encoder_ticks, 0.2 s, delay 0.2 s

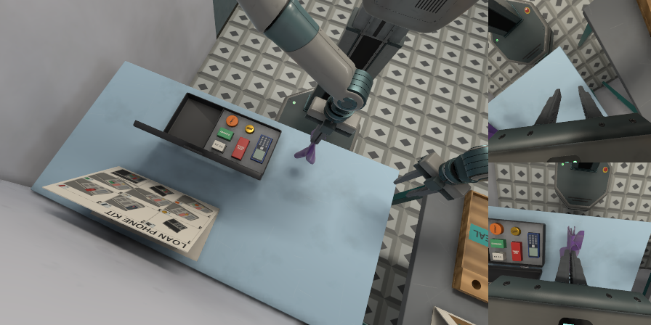R joints 104 22 -122 115 -89 61 -89, 514 -78 195, 0 0 -100, 4 100 0, 3. L joints 71 53 -90 117 -108 78 -141, 516 259 124, 3 -6 -100, 45 89 -4, 44. Torso joints 822. Base. Camera 905 -177 903, -30 -10 -95, -41 91 3
3232,2297,663,3354,1038,2737,1041,3,2851,2652,1025,3380,824,2933,442,44,822,0,0,2048

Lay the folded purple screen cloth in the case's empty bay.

3257,2471,611,3377,1027,2739,876,0,2849,2652,1025,3380,822,2932,441,44,822,0,0,2048
